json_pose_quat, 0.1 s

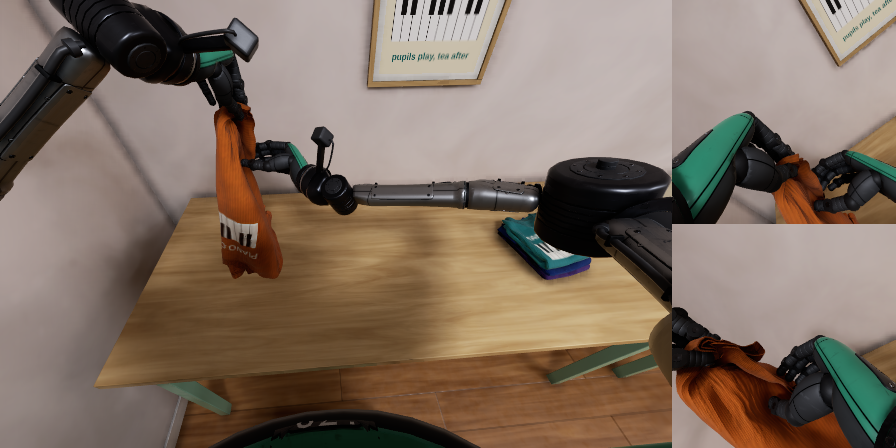R 559 141 434, 15 99 -4, 99 -15 -1, 29, tips 15 25 125, 21 69 126, 4 69 125, -12 70 121, -28 71 110. L 539 133 541, 41 -5 -91, -90 10 -42, 1, tips 17 -36 125, 22 -52 126, 5 -51 127, -13 -48 122, -27 -49 109. Base. Camera 82 -5 707, 70 -5 -71, -7 -100 0
{"right": {"position": [0.559, 0.141, 0.434], "rotation": [0.454, -0.548, -0.469, -0.523], "gripper": 0.029, "thumb": [0.015, 0.025, 0.125], "index": [0.021, 0.069, 0.126], "middle": [0.004, 0.069, 0.125], "ring": [-0.012, 0.070, 0.121], "little": [-0.028, 0.071, 0.110]}, "left": {"position": [0.539, 0.133, 0.541], "rotation": [0.140, -0.651, 0.728, -0.160], "gripper": 0.001, "thumb": [0.017, -0.036, 0.125], "index": [0.022, -0.052, 0.126], "middle": [0.005, -0.051, 0.127], "ring": [-0.013, -0.048, 0.122], "little": [-0.027, -0.049, 0.109]}, "base": [0.000, 0.000, 0.000]}

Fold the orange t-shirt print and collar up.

{"right": {"position": [0.561, 0.141, 0.433], "gripper": 0.023, "thumb": [0.015, 0.030, 0.125], "index": [0.021, 0.064, 0.126], "middle": [0.004, 0.066, 0.125], "ring": [-0.012, 0.067, 0.122], "little": [-0.028, 0.068, 0.110]}, "left": {"position": [0.539, 0.133, 0.542], "gripper": 0.000, "thumb": [0.022, -0.082, 0.097], "index": [0.018, -0.024, 0.112], "middle": [0.005, -0.036, 0.118], "ring": [-0.013, -0.047, 0.121], "little": [-0.027, -0.050, 0.109]}}
